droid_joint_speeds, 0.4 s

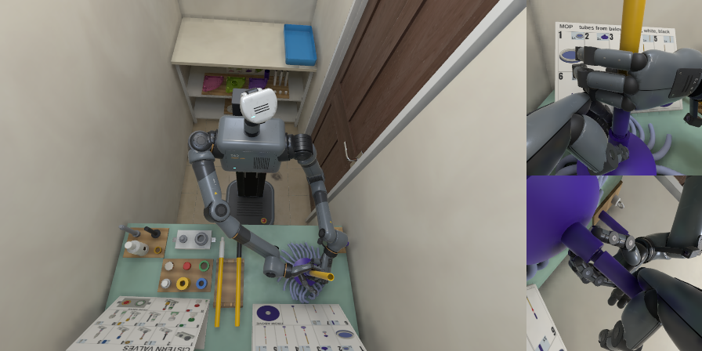R joints 76 0 -104 50 69 37 -67, 616 320 984, 73 69 3, -69 72 6, 41, tips 16 16 123, 26 70 124, 6 77 125, -15 77 121. L joints -3 27 7 110 54 -57 19, 559 301 893, 18 -61 -77, -98 -16 -10, 24, tips 20 -25 122, 25 -67 126, 6 -64 126, -13 -55 120. Torso joints 683. Base. Camera 616 6 2051, -44 5 -90, -1 100 6

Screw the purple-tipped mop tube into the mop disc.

[-0.19, 0.62, 0.40, 1.16, 0.24, -0.40, -0.86, 0.54, 0.000, 0.000, 0.000, 0.003, 0.013, 0.000, 0.000, 0.000, 0.000, 0.000, 0.000, 0.000, 0.00, 0.00, 0.00, 0.00, 0.00, 0.00, 0.00, 0.91, 0.000, 0.000, 0.000, 0.000, 0.000, 0.000, 0.000, 0.000, 0.000, 0.000, 0.000, 0.000, -0.002, 0.000, 0.000, -0.003]
